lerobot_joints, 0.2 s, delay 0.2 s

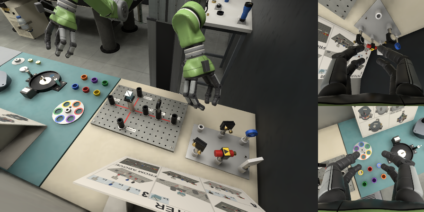R joints -7 -28 89 74 125 121 -116, 557 -197 241, 60 -16 -79, -26 -97 0, 50, tips 18 -33 147, 18 33 147, -18 33 147, -18 -33 147. L joints 11 -22 75 76 117 117 80, 534 387 194, 42 48 -77, -76 65 -1, 30, tips 19 23 146, 18 -23 147, -18 -23 146, -18 23 147. Torso joints 726. Base. Camera 889 378 586, -56 -24 -79, -41 91 1
{"right_j1.pos": -7.0, "right_j2.pos": -28.1, "right_j3.pos": 88.7, "right_j4.pos": 73.7, "right_j5.pos": 125.0, "right_j6.pos": 121.2, "right_j7.pos": -115.8, "right_grip.pos": 40, "right_thumb_x.pos": 18.4, "right_thumb_y.pos": -33.2, "right_thumb_z.pos": 146.6, "right_index_x.pos": 18.4, "right_index_y.pos": 32.9, "right_index_z.pos": 147.0, "right_middle_x.pos": -18.4, "right_middle_y.pos": 33.5, "right_middle_z.pos": 146.8, "right_ring_x.pos": -18.4, "right_ring_y.pos": -33.1, "right_ring_z.pos": 146.8, "left_j1.pos": 11.1, "left_j2.pos": -21.7, "left_j3.pos": 74.9, "left_j4.pos": 75.7, "left_j5.pos": 117.4, "left_j6.pos": 117.1, "left_j7.pos": 80.3, "left_grip.pos": 24, "left_thumb_x.pos": 18.6, "left_thumb_y.pos": 22.5, "left_thumb_z.pos": 146.3, "left_index_x.pos": 18.4, "left_index_y.pos": -23.2, "left_index_z.pos": 146.9, "left_middle_x.pos": -18.4, "left_middle_y.pos": -23.1, "left_middle_z.pos": 146.4, "left_ring_x.pos": -18.4, "left_ring_y.pos": 22.6, "left_ring_z.pos": 146.7, "t1.pos": 726.3, "forward.pos": 0.0, "left.pos": 0.0, "turn_left.pos": 0.0}

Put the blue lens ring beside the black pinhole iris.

{"right_j1.pos": -7.0, "right_j2.pos": -28.2, "right_j3.pos": 88.8, "right_j4.pos": 73.6, "right_j5.pos": 124.9, "right_j6.pos": 121.3, "right_j7.pos": -115.8, "right_grip.pos": 40, "right_thumb_x.pos": 18.4, "right_thumb_y.pos": -33.6, "right_thumb_z.pos": 146.3, "right_index_x.pos": 18.4, "right_index_y.pos": 33.2, "right_index_z.pos": 147.0, "right_middle_x.pos": -18.4, "right_middle_y.pos": 33.5, "right_middle_z.pos": 146.7, "right_ring_x.pos": -18.4, "right_ring_y.pos": -32.8, "right_ring_z.pos": 146.8, "left_j1.pos": 18.6, "left_j2.pos": -2.7, "left_j3.pos": 67.3, "left_j4.pos": 58.1, "left_j5.pos": 101.5, "left_j6.pos": 123.9, "left_j7.pos": 96.6, "left_grip.pos": 23, "left_thumb_x.pos": 18.6, "left_thumb_y.pos": 22.6, "left_thumb_z.pos": 146.3, "left_index_x.pos": 18.4, "left_index_y.pos": -23.4, "left_index_z.pos": 146.8, "left_middle_x.pos": -18.4, "left_middle_y.pos": -23.2, "left_middle_z.pos": 146.4, "left_ring_x.pos": -18.4, "left_ring_y.pos": 22.3, "left_ring_z.pos": 146.5, "t1.pos": 726.0, "forward.pos": 0.1, "left.pos": -0.1, "turn_left.pos": 0.0}
